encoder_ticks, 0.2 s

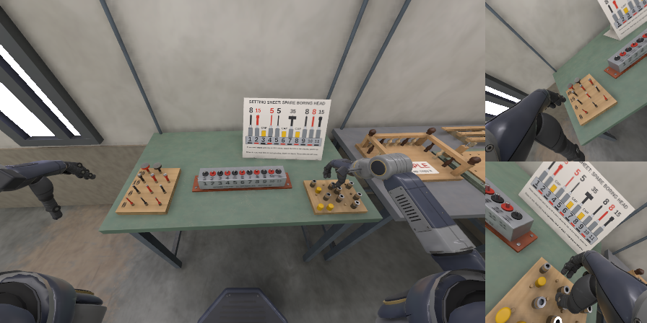R joints 76 59 -76 94 58 -67 2, 516 -361 89, 0 1 -100, 99 14 0, 36, tips 15 21 124, 23 72 126, 6 72 125, -10 40 66, -21 39 60. L joints 92 62 -41 112 74 -106 -1, 349 438 254, 0 0 -100, -100 0 0, 96, tips 15 12 123, 21 -106 124, 4 -106 125, -13 -107 122, -28 -104 102. Torso joints 612. Base. Head 0 46. Camera 113 0 615, 70 0 -72, 0 -100 0
2915,2721,1180,3118,2711,1291,2073,36,15,21,124,23,72,126,6,72,125,-10,40,66,-21,39,60,3098,2757,1583,3325,2889,845,2038,96,15,12,123,21,-106,124,4,-106,125,-13,-107,122,-28,-104,102,612,0,0,2048,2046,2568

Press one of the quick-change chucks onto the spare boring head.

2915,2721,1180,3118,2711,1291,2073,36,15,21,125,23,72,126,6,72,125,-10,40,66,-21,39,59,3099,2758,1583,3325,2890,844,2038,96,15,12,123,21,-106,124,4,-106,125,-13,-107,122,-28,-104,102,612,0,0,2048,2045,2569
